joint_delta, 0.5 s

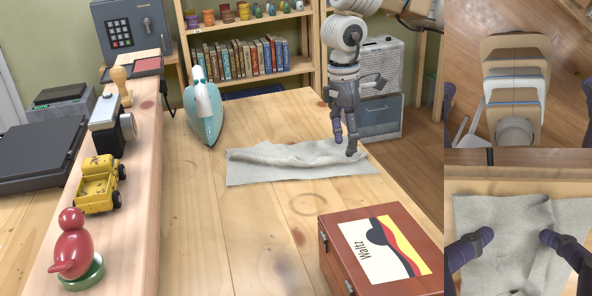R joints -57 145 67 97 -79 23 101, 426 -282 25, 3 3 -100, 65 76 4, 46, tips 0 -33 145, 0 30 145. L joints 125 -13 -90 92 -81 31 -72, 284 -25 61, 0 0 -100, 0 -100 0, 126, tips 0 75 146, 0 -74 147. Torso joints 410. Camera 1129 125 474, -58 -66 -47, -69 71 -14

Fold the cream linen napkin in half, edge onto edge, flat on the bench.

R580455464564559515530514t500494501i500508502 L502501501500499502499500 T499
